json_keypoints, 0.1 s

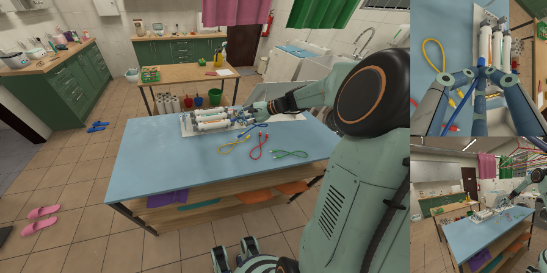R 538 -77 190, 51 55 -66, 86 -40 33, 1, tips 0 -8 147, 6 4 148, -7 7 148. Base. Head -12 46. Camera 55 194 609, 68 -14 -72, -20 -98 0
{"arm": {"points": [476.5, -143.1, 269.4, 528.7, -72.9, 186.6, 546.4, -81.1, 193.4], "thumb": [0.0, -7.8, 147.3], "index": [5.9, 3.6, 147.9], "middle": [-7.0, 7.5, 147.6]}, "base": [0.0, 0.0, 0.000], "head": [-0.201, 0.800]}

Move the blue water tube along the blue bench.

{"arm": {"points": [476.1, -143.1, 269.7, 528.6, -73.1, 186.9, 545.7, -81.1, 193.5], "thumb": [0.0, 1.7, 142.3], "index": [-5.1, -3.4, 140.8], "middle": [2.9, -1.7, 140.6]}, "base": [1.8, 4.4, 0.000]}
